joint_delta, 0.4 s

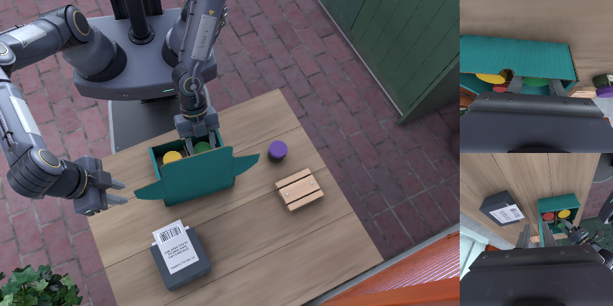R joints 5 49 41 48 -22 89 -69, 596 -76 216, -3 47 -88, -100 -6 0, 25. L joints -36 24 -18 125 -69 26 86, 453 131 55, 50 7 -86, -14 99 0, 51. Torso joints 416. Base. Camera 901 82 1073, -39 11 -92, 19 98 4

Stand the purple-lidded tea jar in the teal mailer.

L500501499500498499502515 B500500500
